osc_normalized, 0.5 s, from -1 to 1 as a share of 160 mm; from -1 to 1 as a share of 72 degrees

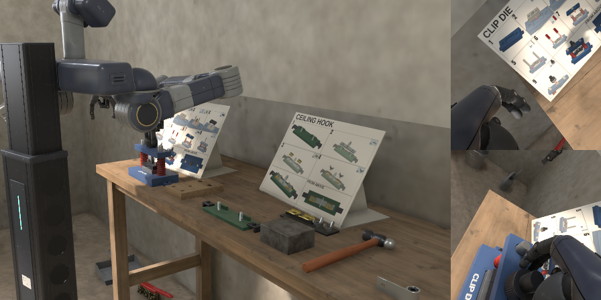R 410 111 149, 2 -2 -100, 48 88 -1, 49, tips 16 15 124, 24 78 126, 6 79 126, -10 40 65, -21 39 59. L 448 448 203, 0 0 -100, -91 42 0, 70, tips 15 -4 125, 24 -89 126, 7 -89 126, -10 -40 66, -22 -39 59. Base. Camera -814 -1274 526, 75 63 -22, 64 -77 0

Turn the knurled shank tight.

[0.002, 0.000, 0.004, 0.001, -0.001, 0.636, -0.02, -0.007, -0.001, 0.000, 0.000, 0.000, 0.000, 0.000, 0.000, 0.000, 0.000, 0.000, 0.000, 0.000, 0.000, 0.000, 0.000, 0.000, 0.000, 0.000, 0.000, 0.000, -0.47, 0.000, 0.000, 0.000, 0.000, 0.000, 0.000, 0.000, 0.000, 0.000, 0.000, 0.000, 0.000, 0.000, 0.000, 0.000, 0.000, 0.000, 0.000]
